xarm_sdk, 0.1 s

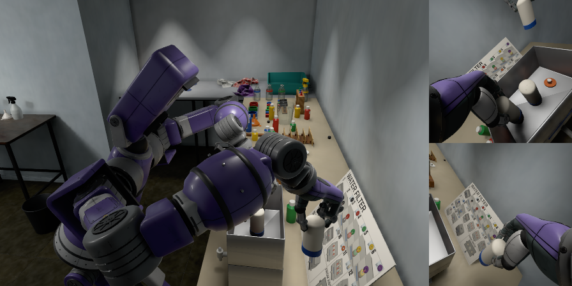R 566 -202 379, 0 0 -100, 87 49 0, 35, tips 15 23 124, 24 72 125, 6 72 125, -10 43 56. L 441 60 271, 0 0 -100, -97 26 0, 34, tips 15 -21 124, 24 -70 125, 7 -71 125, -10 -43 56. Base. Camera 460 -735 818, -17 89 -43, 98 17 -4
right.set_servo_cartesian([566.3, -201.5, 378.6, 179.9, 0.0, 119.5])
right.set_gripper_position(305)
right.move_thumb(14.7, 22.8, 124.1)
right.move_index(24.0, 72.4, 125.4)
right.move_middle(6.4, 72.3, 125.3)
right.move_ring(-9.9, 42.9, 55.8)
left.set_servo_cartesian([441.3, 59.7, 270.5, 179.8, 0.1, -105.0])
left.set_gripper_position(305)
left.move_thumb(14.8, -21.1, 124.3)
left.move_index(24.0, -70.5, 125.3)
left.move_middle(7.1, -70.6, 125.3)
left.move_ring(-9.9, -43.1, 55.7)
base.move(0.0, 0.0, 0.0)

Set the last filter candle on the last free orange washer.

right.set_servo_cartesian([566.4, -201.9, 379.0, 179.9, 0.0, 119.5])
right.set_gripper_position(173)
right.move_thumb(17.5, 47.9, 117.0)
right.move_index(21.9, 60.0, 122.2)
right.move_middle(5.9, 58.7, 120.9)
left.set_servo_cartesian([441.2, 59.8, 265.8, 179.8, 0.0, -104.9])
left.set_gripper_position(174)
left.move_thumb(17.1, -47.2, 117.1)
left.move_index(22.7, -57.6, 122.3)
left.move_middle(6.8, -59.6, 121.4)
left.move_ring(-9.9, -43.1, 55.6)
base.move(0.0, 0.1, 0.0)
